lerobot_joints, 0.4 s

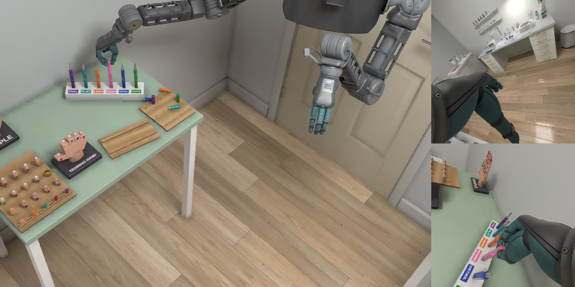R joints -31 28 61 95 23 -71 31, 167 -780 930, -2 6 -100, 22 -97 -7, 5, tips 15 36 124, 24 57 125, 6 55 125, -10 43 56. L joints 25 -9 -37 120 -16 -115 29, 460 -3 1137, 0 0 -100, -100 0 0, 96, tips 15 12 123, 21 -106 124, 4 -106 125, -13 -107 122. Torso joints 466. Base. Camera 1638 -170 2301, -65 -7 -76, -19 98 7
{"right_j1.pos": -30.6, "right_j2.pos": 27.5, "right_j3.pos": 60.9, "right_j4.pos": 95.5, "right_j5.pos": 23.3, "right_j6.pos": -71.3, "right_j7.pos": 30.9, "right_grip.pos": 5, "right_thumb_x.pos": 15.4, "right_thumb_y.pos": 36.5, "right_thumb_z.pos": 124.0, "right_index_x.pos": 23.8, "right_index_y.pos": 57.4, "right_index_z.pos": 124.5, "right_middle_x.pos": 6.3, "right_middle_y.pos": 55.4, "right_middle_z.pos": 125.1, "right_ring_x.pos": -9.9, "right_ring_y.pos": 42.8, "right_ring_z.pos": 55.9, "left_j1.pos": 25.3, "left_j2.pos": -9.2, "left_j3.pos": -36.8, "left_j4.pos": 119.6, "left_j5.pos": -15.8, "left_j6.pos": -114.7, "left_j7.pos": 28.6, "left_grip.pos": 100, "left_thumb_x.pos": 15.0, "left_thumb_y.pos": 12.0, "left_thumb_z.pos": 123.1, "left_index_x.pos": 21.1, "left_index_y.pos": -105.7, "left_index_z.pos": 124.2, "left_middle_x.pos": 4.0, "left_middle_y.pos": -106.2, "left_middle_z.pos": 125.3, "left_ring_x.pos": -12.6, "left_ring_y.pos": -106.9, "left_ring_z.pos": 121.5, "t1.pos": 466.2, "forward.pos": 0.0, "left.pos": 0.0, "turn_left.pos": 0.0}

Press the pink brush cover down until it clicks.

{"right_j1.pos": -30.4, "right_j2.pos": 27.4, "right_j3.pos": 60.7, "right_j4.pos": 95.4, "right_j5.pos": 22.8, "right_j6.pos": -71.4, "right_j7.pos": 31.5, "right_grip.pos": 3, "right_thumb_x.pos": 15.4, "right_thumb_y.pos": 35.9, "right_thumb_z.pos": 124.0, "right_index_x.pos": 23.7, "right_index_y.pos": 57.9, "right_index_z.pos": 124.5, "right_middle_x.pos": 6.4, "right_middle_y.pos": 55.9, "right_middle_z.pos": 125.1, "right_ring_x.pos": -9.9, "right_ring_y.pos": 42.8, "right_ring_z.pos": 55.8, "left_j1.pos": 25.3, "left_j2.pos": -9.2, "left_j3.pos": -36.7, "left_j4.pos": 119.7, "left_j5.pos": -15.7, "left_j6.pos": -114.7, "left_j7.pos": 28.5, "left_grip.pos": 100, "left_thumb_x.pos": 15.0, "left_thumb_y.pos": 12.0, "left_thumb_z.pos": 123.1, "left_index_x.pos": 21.1, "left_index_y.pos": -105.7, "left_index_z.pos": 124.2, "left_middle_x.pos": 4.0, "left_middle_y.pos": -106.2, "left_middle_z.pos": 125.3, "left_ring_x.pos": -12.6, "left_ring_y.pos": -106.9, "left_ring_z.pos": 121.5, "t1.pos": 466.2, "forward.pos": 0.0, "left.pos": 0.0, "turn_left.pos": 0.0}
